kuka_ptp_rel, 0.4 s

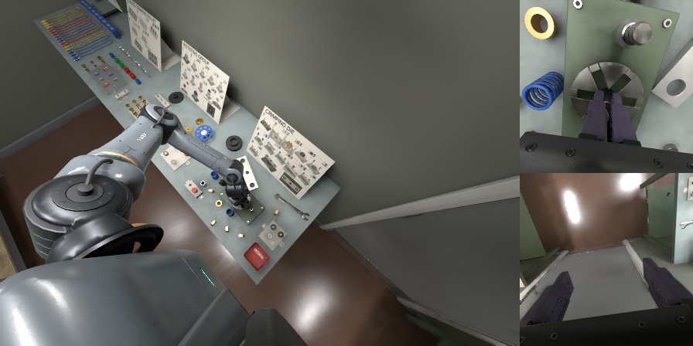R joints 4 136 -4 108 -73 44 112, 355 -504 611, 0 0 -100, 0 100 0, 94. L joints 47 50 -103 105 -48 -37 43, 268 245 55, 0 0 -100, 100 -1 0, 10. Torso joints 684. Base. Head 45 69. Camera 200 39 931, 26 26 -93, 71 -71 0

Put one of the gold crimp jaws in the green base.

L: PTP_REL {A1 0.28, A2 0.36, A3 0.23, A4 0.80, A5 -0.75, A6 -0.12, A7 0.56}
L: GRIP(20.2)
